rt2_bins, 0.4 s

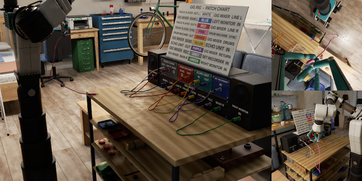R 259 252 308, 30 -12 -95, -3 99 -14, 27, tips 0 -10 174, -37 -22 123, -5 4 172. Base. Camera -212 -1421 569, 45 84 -31, 88 -48 -2

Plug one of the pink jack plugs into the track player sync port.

0 128 128 128 128 128 128 220 128 128 128 128 128 128 128 128 128 128 128 128
